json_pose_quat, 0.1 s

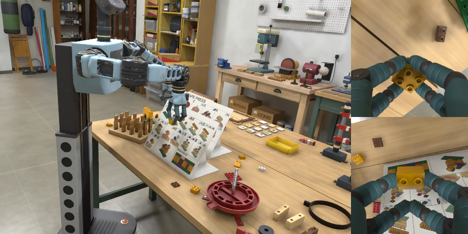R 434 -116 1051, 0 0 -100, -55 84 0, 25, tips 18 -19 130, 19 22 131, -19 5 125, -19 -5 125. L 290 679 903, 0 0 -100, -100 6 0, 0, tips 19 6 130, 19 -10 130, -19 -14 129, -19 14 129. Base. Camera 544 -1370 1501, -9 94 -33, 99 12 7
{"right": {"position": [0.434, -0.116, 1.051], "rotation": [0.001, -0.285, 0.959, 0.000], "gripper": 0.025, "thumb": [0.018, -0.019, 0.130], "index": [0.019, 0.022, 0.131], "middle": [-0.019, 0.005, 0.125], "ring": [-0.019, -0.005, 0.125]}, "left": {"position": [0.290, 0.679, 0.903], "rotation": [0.001, -0.685, 0.729, 0.000], "gripper": 0.000, "thumb": [0.019, 0.006, 0.130], "index": [0.019, -0.010, 0.130], "middle": [-0.019, -0.014, 0.129], "ring": [-0.019, 0.014, 0.129]}, "base": [0.000, 0.000, 0.000]}

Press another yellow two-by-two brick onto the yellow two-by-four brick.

{"right": {"position": [0.435, -0.115, 1.051], "gripper": 0.010, "thumb": [0.018, 0.006, 0.119], "index": [0.017, -0.020, 0.105], "middle": [-0.019, -0.016, 0.111], "ring": [-0.019, 0.016, 0.111]}, "left": {"position": [0.290, 0.679, 0.909], "rotation": [-0.002, -0.684, 0.729, -0.001], "thumb": [0.018, -0.005, 0.124], "index": [0.019, 0.006, 0.122], "middle": [-0.019, 0.000, 0.123], "ring": [-0.019, 0.002, 0.123]}}
